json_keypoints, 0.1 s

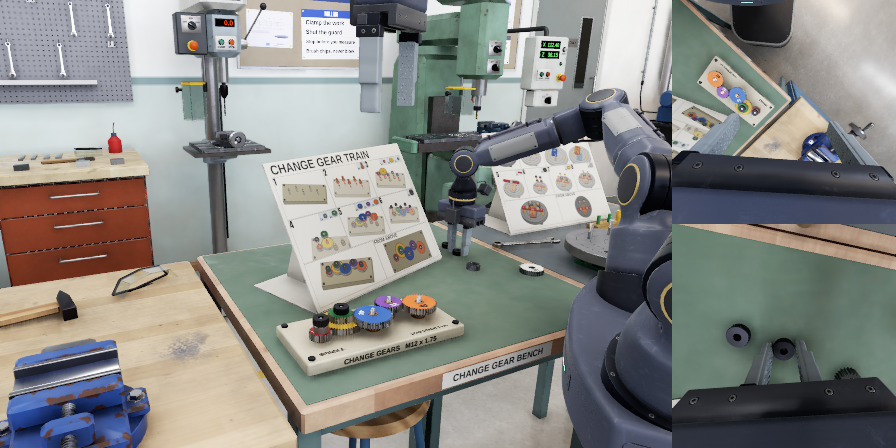R 437 -486 15, 0 0 -100, -91 40 0, 29. L 402 192 418, 0 0 -100, 0 100 0, 110. Base. Camera 206 764 449, 40 -87 -29, -91 -42 1
{"right": {"points": [437.1, -486.0, 134.9, 459.2, -495.4, 14.9, 414.7, -475.7, 15.0]}, "left": {"points": [402.2, 191.8, 537.6, 402.0, 256.9, 417.7, 402.0, 126.9, 417.6]}, "base": [0.0, 0.0, 0.000]}

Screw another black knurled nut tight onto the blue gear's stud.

{"right": {"points": [436.7, -486.2, 134.0, 458.9, -495.7, 13.9, 414.4, -476.0, 14.0]}, "left": {"points": [402.2, 191.8, 537.6, 401.8, 256.9, 417.7, 401.8, 126.9, 417.6]}, "base": [0.1, 0.0, 0.000]}
